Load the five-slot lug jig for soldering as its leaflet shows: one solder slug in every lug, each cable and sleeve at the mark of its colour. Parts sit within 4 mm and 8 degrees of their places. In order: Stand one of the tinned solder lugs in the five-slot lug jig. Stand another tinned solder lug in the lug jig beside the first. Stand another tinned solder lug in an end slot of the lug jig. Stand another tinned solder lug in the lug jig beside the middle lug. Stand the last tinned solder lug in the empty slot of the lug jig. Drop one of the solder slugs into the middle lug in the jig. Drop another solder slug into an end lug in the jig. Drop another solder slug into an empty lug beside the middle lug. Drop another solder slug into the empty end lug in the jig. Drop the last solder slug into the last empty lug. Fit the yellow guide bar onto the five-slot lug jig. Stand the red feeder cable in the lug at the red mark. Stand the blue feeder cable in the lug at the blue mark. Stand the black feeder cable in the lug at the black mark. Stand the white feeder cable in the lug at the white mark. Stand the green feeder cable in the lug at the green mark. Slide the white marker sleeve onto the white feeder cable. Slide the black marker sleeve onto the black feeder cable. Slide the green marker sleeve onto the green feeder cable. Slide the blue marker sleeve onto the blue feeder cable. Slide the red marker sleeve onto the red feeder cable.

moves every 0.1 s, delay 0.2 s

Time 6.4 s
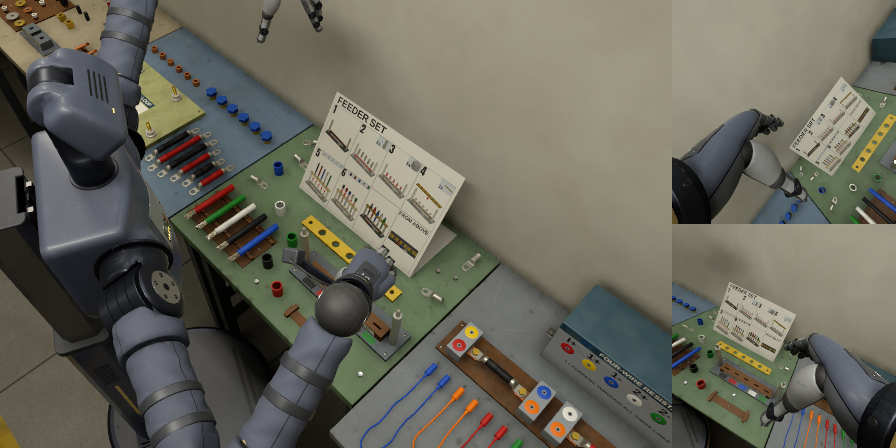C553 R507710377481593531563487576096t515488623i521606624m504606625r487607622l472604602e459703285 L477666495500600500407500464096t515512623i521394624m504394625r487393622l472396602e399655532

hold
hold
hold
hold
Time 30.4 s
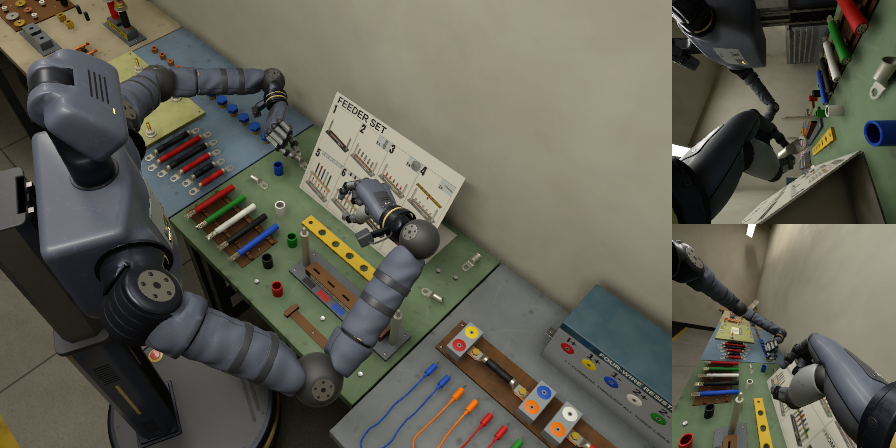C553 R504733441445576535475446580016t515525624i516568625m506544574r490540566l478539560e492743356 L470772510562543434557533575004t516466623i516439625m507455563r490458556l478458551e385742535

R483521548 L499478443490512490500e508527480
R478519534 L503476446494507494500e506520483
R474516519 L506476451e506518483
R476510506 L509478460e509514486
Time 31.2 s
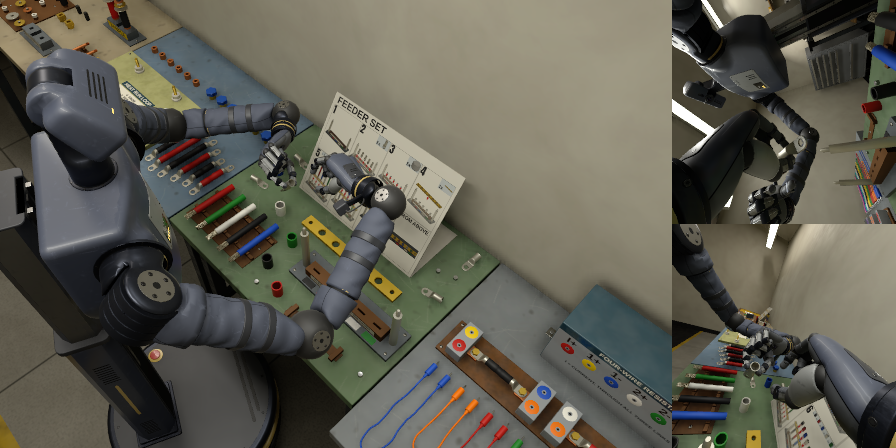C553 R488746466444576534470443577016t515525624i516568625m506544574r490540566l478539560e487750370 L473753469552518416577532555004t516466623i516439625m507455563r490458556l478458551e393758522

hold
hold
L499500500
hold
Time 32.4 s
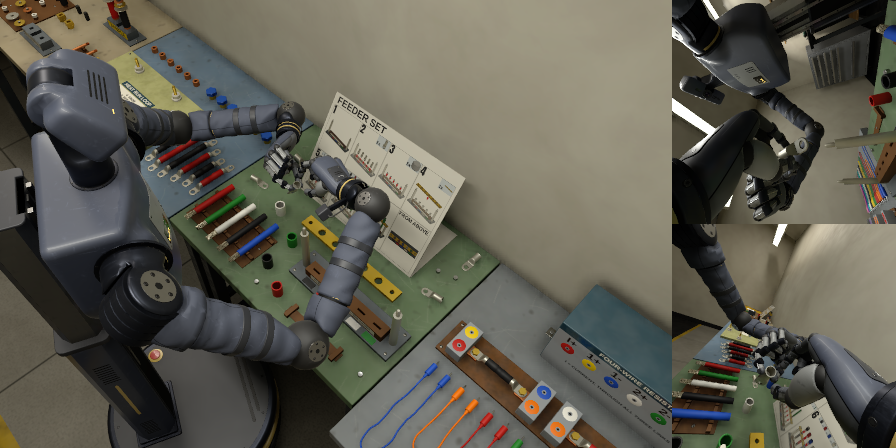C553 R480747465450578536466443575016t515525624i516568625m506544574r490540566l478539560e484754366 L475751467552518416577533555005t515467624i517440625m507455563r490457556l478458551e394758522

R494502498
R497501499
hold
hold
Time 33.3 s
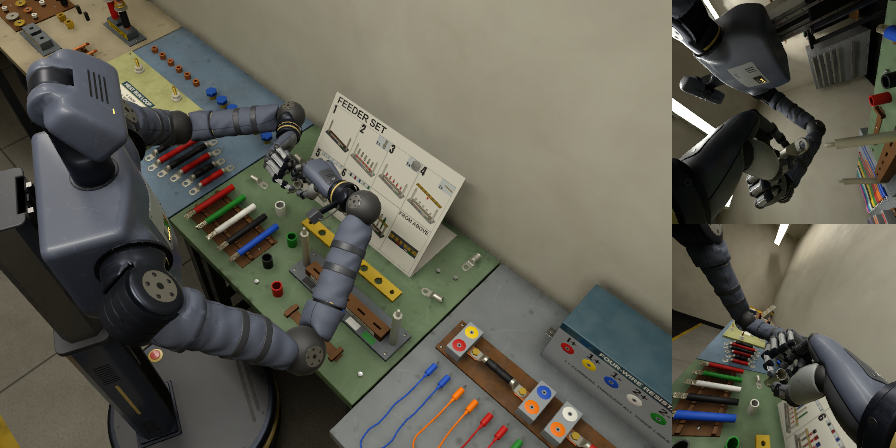C553 R478748465450579536465444575009t515530624i516565625m506543574r490540566l478539560e483755365 L475751467552518416577533555004t515467624i517440625m507455563r490457556l478458551e394758522

Rt500504500i500495500
Rt500501500i500499500
Rt500505498i500495498m500500499r500500499l501500499
Rt500509497i501491497m500500497r500500497l501500497
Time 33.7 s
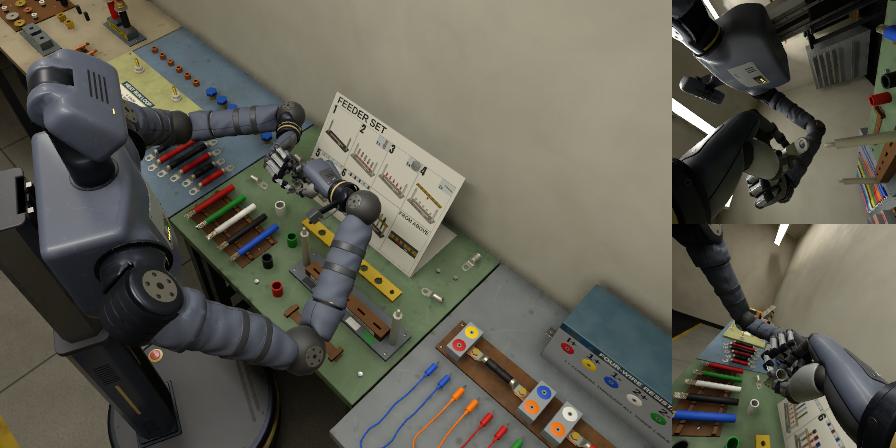C553 R478748465450579536465444575005t515533625i515562626m506543574r490540566l478539560e483755365 L475751467552518416577533555004t515467624i517440625m507455563r490457556l478458551e394758522

Rt501510497i502490497
Rt501510497m500500497r500500497l501500497
Rm500500497r500500497l501500498 Lt502491497i500507497
Rm500500497l501500498
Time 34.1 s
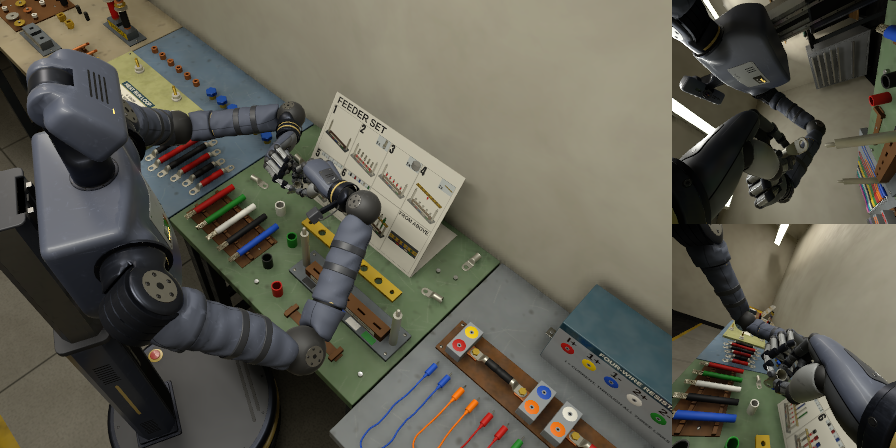C553 R478748465450579536465444575003t515534624i516560625m506544571r490540563l479539557e483755365 L475751467552518416577533555004t515467624i517440625m507455563r490457556l478458551e394758522

Rm500500497r500500497l500500498
hold
Rm500500497r500501497l500500498 Lt500494498i501507498
Lt500498500i500502500
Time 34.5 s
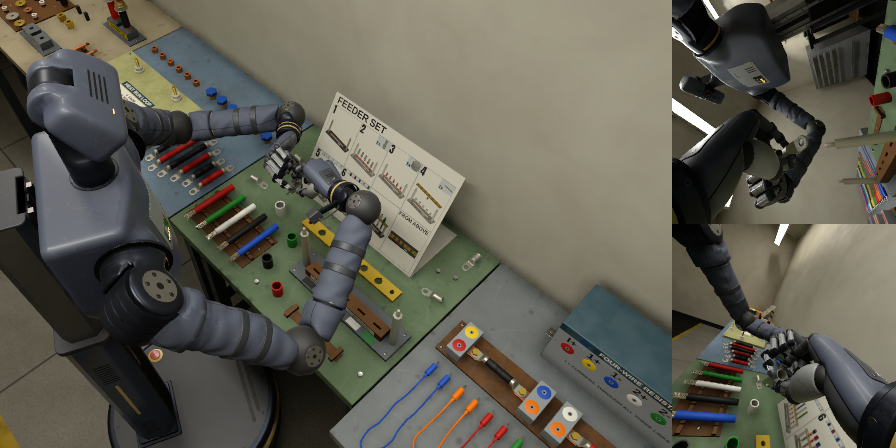C553 R478748465450579536465444575003t515534624i516560625m506544568r490540560l479539554e483755365 L475751467552518416577533555004t516466624i516439625m507455563r490457556l478458551e394758522

Rm500500497r500501498l500501498 Lt500501500i500499500
Lt500502500i500498500
Rm500501498r500501499 Lt500503500i500497500
Lt500504500i500496500
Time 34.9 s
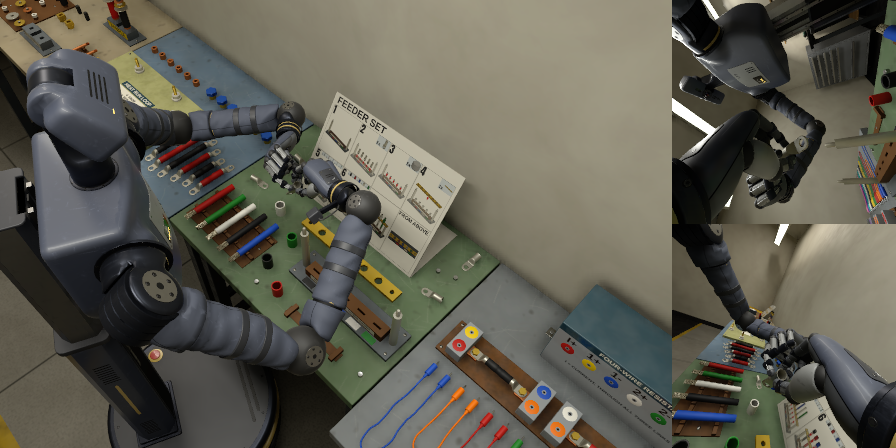C553 R478748465450579536465444575003t515534624i516560625m507544565r490541557l478540552e483755365 L475751467552518416577533555007t516468624i515438625m507455563r490457556l478458551e394758522

Rm500501498r500501499l500501499 Lt500506500i500495500m500502503r500500503l500502504
Lt499506500m500503505r500501504l500501503
Li499497500m500502508r500502507l501502506
Rr499501499 Lm500500506l501500503
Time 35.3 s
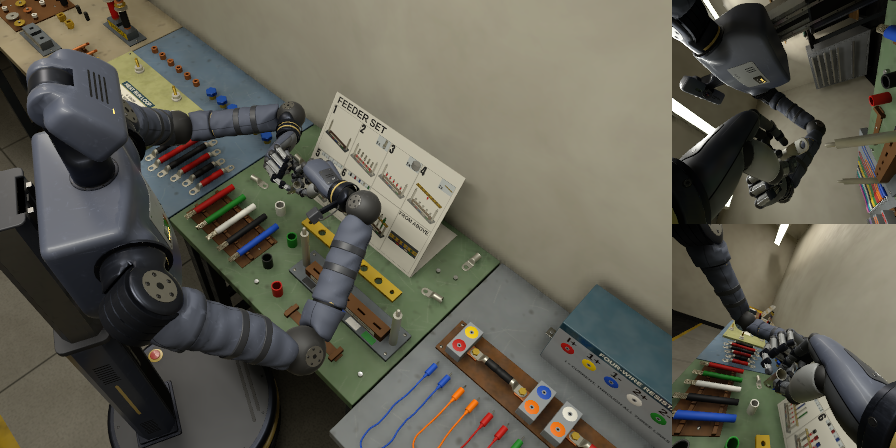C553 R478748465450579536465444575004t515534624i516560625m507545562r490542556l478541551e483755365 L475751467552518416577533555015t516475624i515432625m507458567r490458559l478460554e394758522

R500500499 Lr500500503l500500503
R505499493 Lm500500502r500500502l500500502
R510499485500501500500 L499500501m500500502r500500502
R516500476497506499500 L495500506
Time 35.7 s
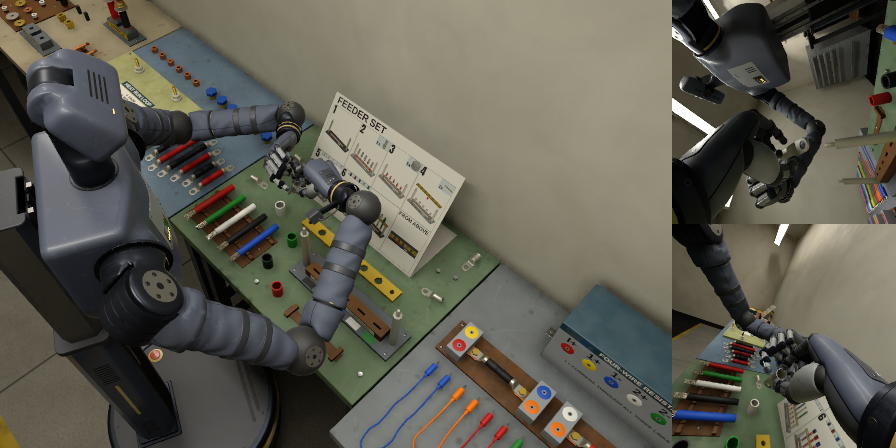C553 R479748464450579536465444575004t515534624i516560625m507545562r490543556l478541551e484755364 L475751467552518416577533555017t515476624i515431625m507457572r490459564l478460557e394758522

R519502470493513498500 L491501513l501500501
R520504467490519497500 L490503520500497502500m499499501r500501501
R519506467488522497500 L495505522499493504500
R517507470488522497500 L516509507499487506500m500499501e493500500
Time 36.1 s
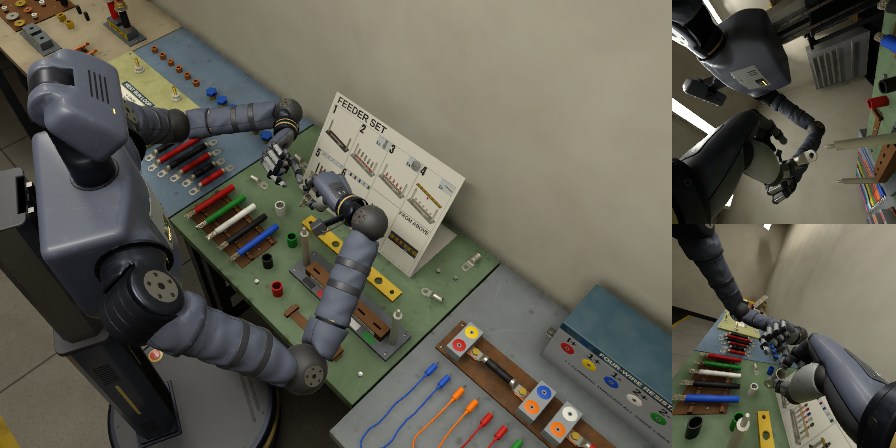C553 R487749452459583537478452585004t515534624i516560625m507545562r490543556l478541551e484754350 L472752473553519417576533556017t515476624i515431625m506457573r490459565l479460559e390757524

R515509474489521497500 L539513487498482509500e507508491
R515511474488522497500 L551513474498478511500l500501501e512513485
R516513473487524497500t502509498 L554512470498476512500e512515482
R515514473486525496500 L552511468497474512500e513514482
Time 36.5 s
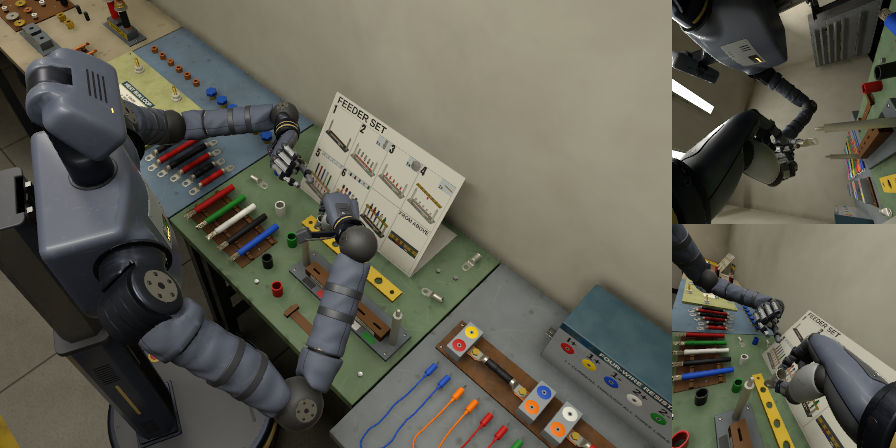C553 R494754440474591532506468595004t515534624i516560625m507545562r490543556l478541551e482750334 L486757471569524432555543571017t515476624i515431625m507457574r490460566l479461559e391759521

R514515475486526496500 L551510468497474512500
R514518476486526496500 L549509469498476511500
R514522476486525496500 L546508471498479510500
R513526478487524496500 L539507475498484508500
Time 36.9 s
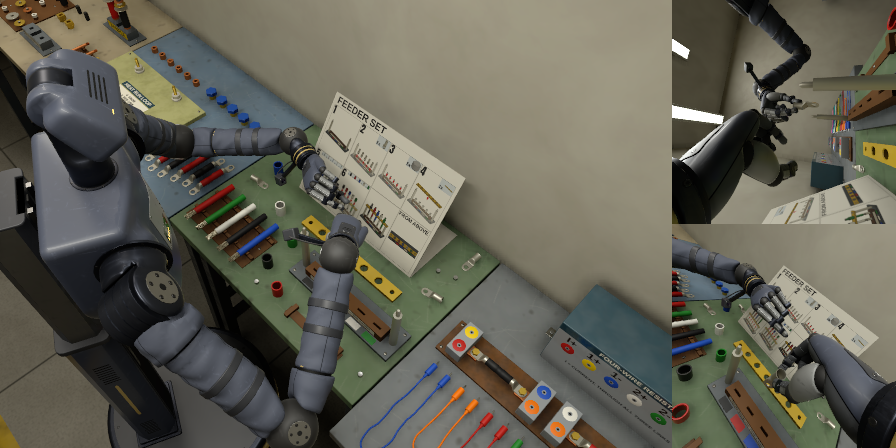C553 R501761428490598520541486590004t516534624i516560625m507545562r490543556l478541551e480747324 L509762458583536458518553583017t515476624i515431625m507457574r490460566l479461560e399764513

R511528482488522497500 L532505480498488506500e523496493
R507530488490518497500 L523503485499491504500
R504530494492514497500 L516502490500493502500
R502526497495508499500 L508501494
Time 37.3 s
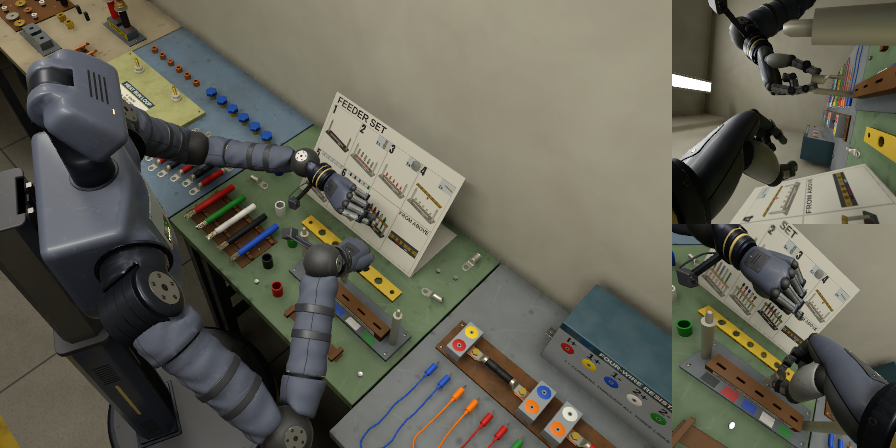C553 R507773419498600504567498574004t516534624i516560625m507545562r490543556l478541551e477750324 L523765450586544474497556583017t515476624i515431625m507457574r490460566l479461560e408763510

R500518499
R500510500
hold
hold
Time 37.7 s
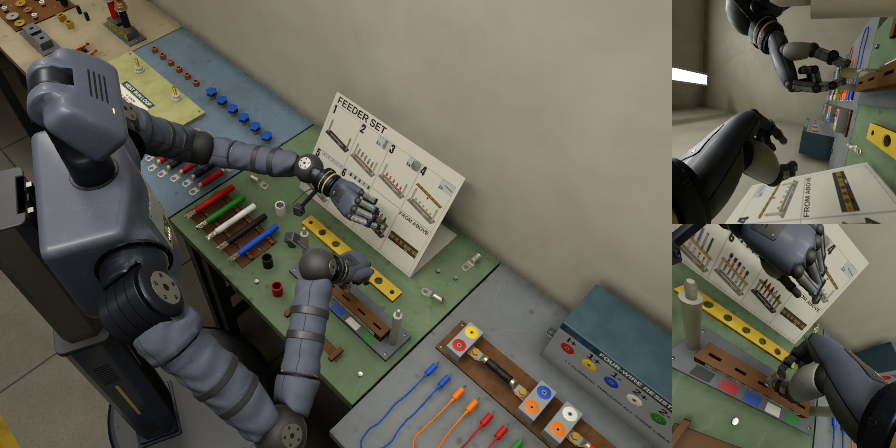C553 R507781418499600500572501569004t516534624i516560625m507545562r490543556l478541551e475753325 L525765449587544477494556583017t515476624i515431625m507457574r490460566l479461560e410763509

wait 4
R500499500
hold
L500500500
hold
hold
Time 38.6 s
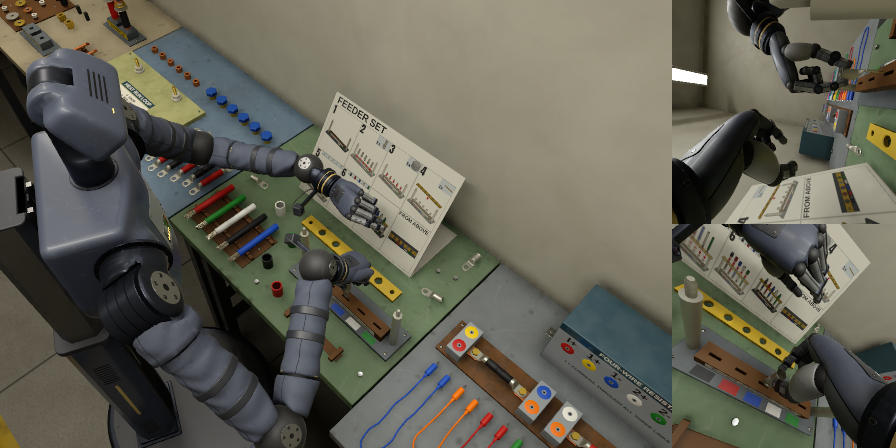C553 R507781419499600500572500569004t516534624i516560625m507545562r490543556l478541551e475753325 L525765449587544477494556583017t515476624i515431625m507457574r490460566l479461560e410763509

R500500500501496500500
R500500499503493500500
R501501499503491501500
R501502499503491501500
R501503499503492501500
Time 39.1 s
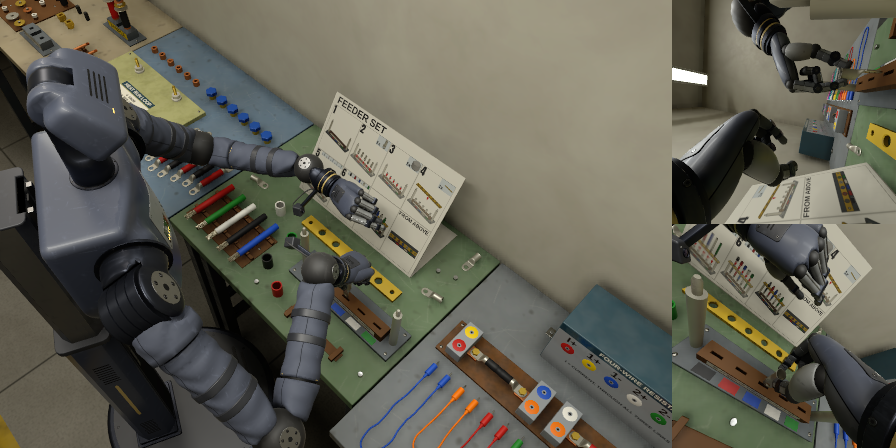C553 R507781419499600503565498576004t516534624i516560625m507545562r490543556l478541551e475752322 L525765449587544477494556583017t515476624i515431625m507457574r490460566l479461560e410763509

R500503499502494501500
R500501499501496501500
R500500500
hold
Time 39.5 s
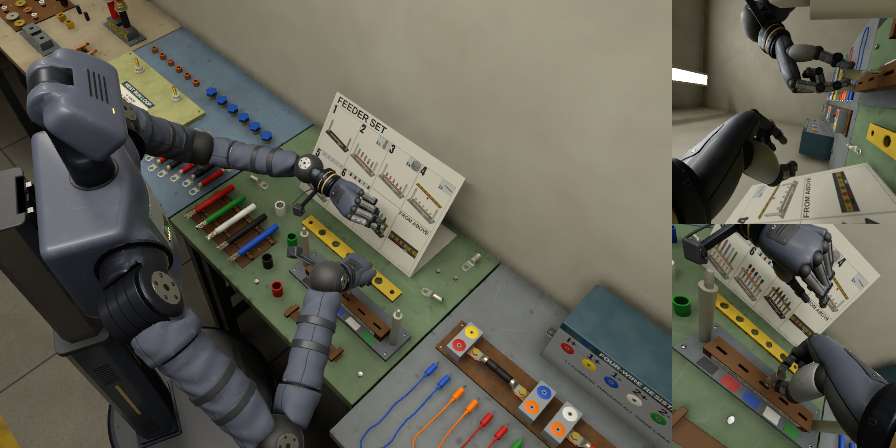C553 R507782418497600505559497581004t516534624i516560625m507545562r490543556l478541551e474750319 L525765449587544477494556583017t515476624i515431625m507457574r490460566l479461560e410763509

hold
hold
hold
R499500500
